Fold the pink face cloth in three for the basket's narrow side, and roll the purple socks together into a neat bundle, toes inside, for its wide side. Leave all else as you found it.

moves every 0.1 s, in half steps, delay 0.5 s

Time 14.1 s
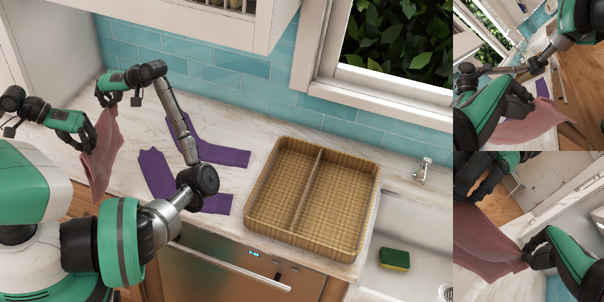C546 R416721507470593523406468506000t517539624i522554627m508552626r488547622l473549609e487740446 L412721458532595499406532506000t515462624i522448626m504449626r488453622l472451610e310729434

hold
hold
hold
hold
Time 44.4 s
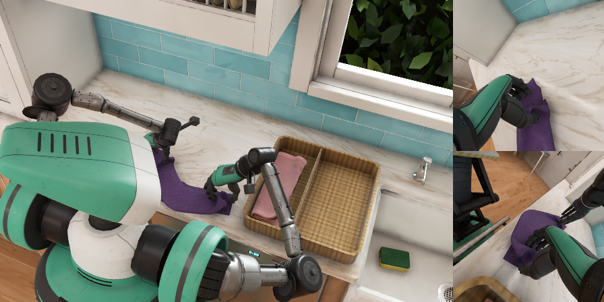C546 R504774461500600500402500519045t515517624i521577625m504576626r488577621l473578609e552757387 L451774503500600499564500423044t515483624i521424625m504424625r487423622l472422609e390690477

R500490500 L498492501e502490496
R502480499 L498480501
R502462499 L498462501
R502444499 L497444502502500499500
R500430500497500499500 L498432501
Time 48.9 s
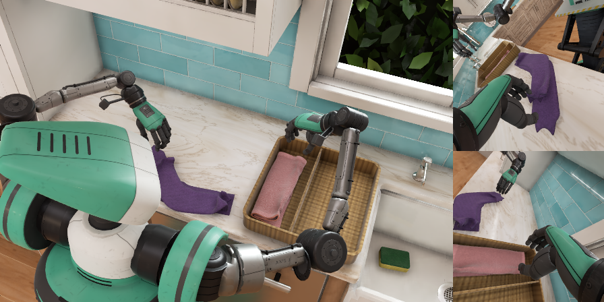C546 R559732479490599511434485573044t515517624i521577625m504576626r488577621l473578609e562731391 L446763507504600495429506570044t515483624i521424625m504424625r487423622l473422609e364708476

R500520500 L500518500
R499510498 L500508500
hold
hold
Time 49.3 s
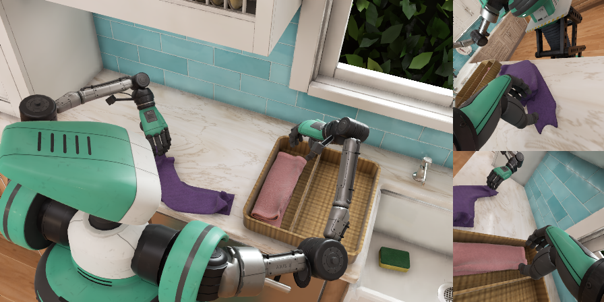C546 R562739480490599514439483577044t515517624i521577625m504576626r488577621l473578609e562734387 L446770507503600493457507590044t515483624i521424625m504424625r487423622l473422609e375711480

hold
L497502499
L493506497
L495506496
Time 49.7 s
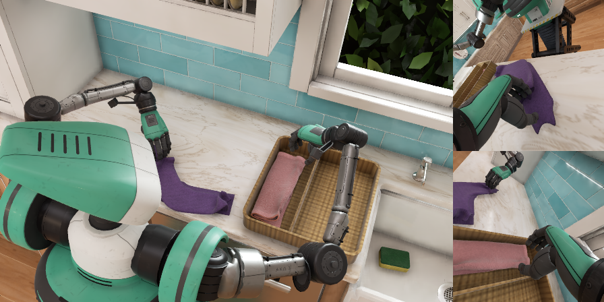C546 R562743480490599514440483578044t515517624i521577625m504576626r488577621l473578609e562737385 L446773508503600493460507592044t515483624i521424625m504424625r487423622l473422609e378713481

L498506497
L499506498
L499508498
L499508498
L499508498
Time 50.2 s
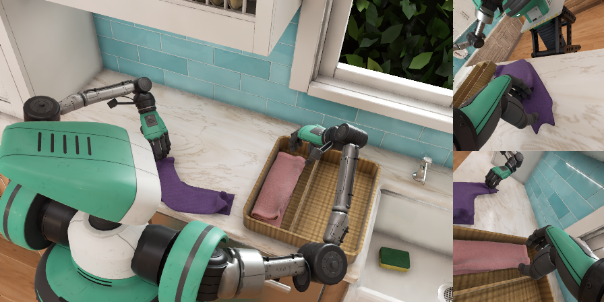C546 R562743480490598514440483578044t515517624i521577625m504576626r488577621l473578609e562737385 L445774507503600493460507591044t515483624i521424625m504424625r487423622l473422609e377713480

L500506500
L502506499
L501508497t500495500i500505500m500505500r500506500l500505500
L502506496
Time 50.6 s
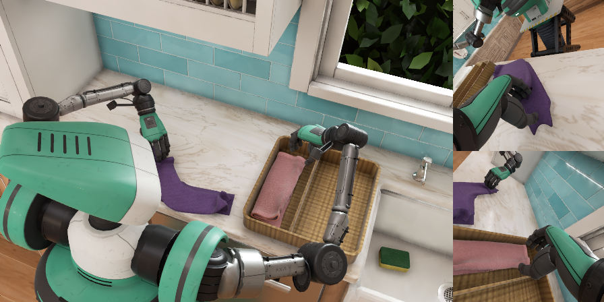C546 R562743480490598514440483578044t515517624i521577625m504576626r488577621l473578609e562737385 L445775507503600493460507591044t515483624i521424625m504424625r487423622l473422609e376713480

L501506495i500505500m500505500r500506500l500505500
L503506493t500496500i500505500m500505500r500506500l500505500
L503506493t501496500i500505500m500505500r500506500l500505500
L503506493i500505500m500505500r500506500l500505500
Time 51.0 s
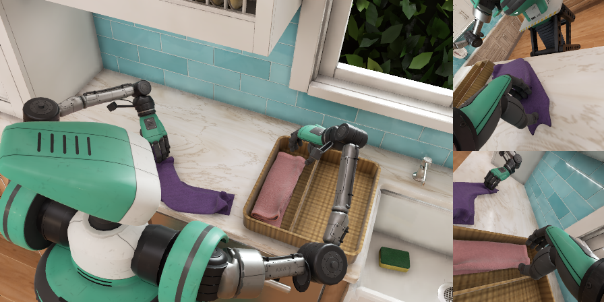C546 R562743480490598514440483578044t515517624i521577625m504576626r488577621l473578609e562737385 L445776507503600494460507591044t515483624i521424625m504424625r487423622l473422609e377714480

L501506495t501496500i500505500m500505500r500506500l500505500
L501506495t500496500i500505500m500505500r500506500l500505500
L501506495i500505500m500505500r500506500l500505500
L501506495t500496500i500505500m500505500r500506500l500505500
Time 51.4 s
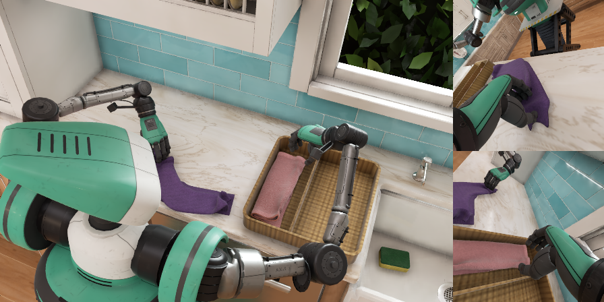C546 R562743480490598514440483578044t515517624i521577625m504576626r488577621l473578609e562737385 L445776506503600494460506591035t514479624i521430625m504429625r487431622l472428609e376714480

L501506495t501496500i500505500m500505500r500506500l500505500
L501506495t501496500i500505500m500505500r500506500l500505500
L501506495t501496501i500505500m500505500r500506499l500505500
L501506495t500496501i500506500m500505500r500506499l500505500
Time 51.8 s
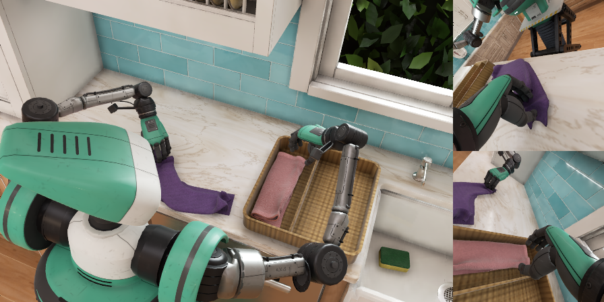C546 R562743480490598514440483578044t515517624i521577625m504576626r488577621l473578609e562737385 L446776505503600494460506592025t515476624i521436625m504435625r487439622l472434609e376714480

L501508495t500495500i500506500m500505500r500505500l500505500
L501508495t500493500i500506500m500505500l501505500
L501508495t501493500i500506499m500505500l501506500
Lt501493500m500505500
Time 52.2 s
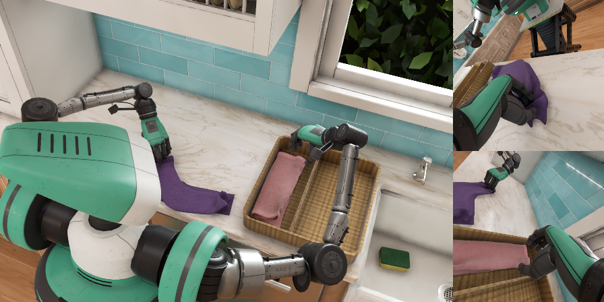C546 R562743480490598514440483578044t515517624i521577625m504576626r488577621l473578609e562737385 L446776504503600494460507592015t515472624i521442626m504441625r487446622l472440609e375714480

Lt501492500i500503499m500505500
Lt501489497i499505498m500502499
Lt504472488i498515493m501507496
Lt506458477i497523488m501511494
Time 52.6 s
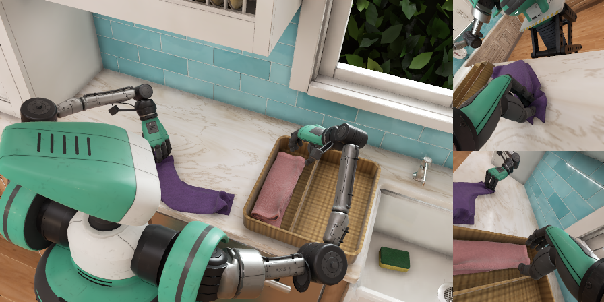C546 R562743479490598514440483578044t515517624i521577625m504576626r488577621l473578609e562737385 L447776503503600494460507591004t514467625i521448626m504447625r487452622l472447609e375714480

Lt507455473i497526486m501513493
hold
L500500500500500500500
L501496497
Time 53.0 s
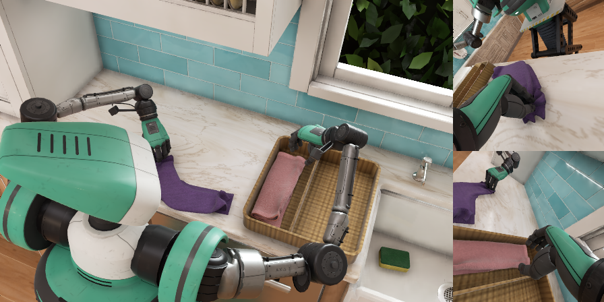C546 R562743479490598514440483578044t515517624i521577625m504576626r488577621l473578609e562737385 L447776502503600494460507591000t514463626i522450625m504451626r487453622l473451609e375714480

L501490495497498499500
L505474490
L508460483497496499500
L512454474501492502500
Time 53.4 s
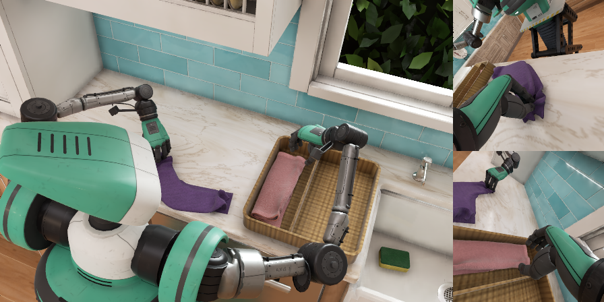C546 R562743480490598514440483578044t515517624i521577625m504576626r488577621l473578609e562737385 L447776502503600494460507591000t514461625i521451625m506452625r487453622l473451609e375714480

L516454465505488504500
L521456454510484505500e478466490
L526460447514482508500e482460490
L531468446516482511500
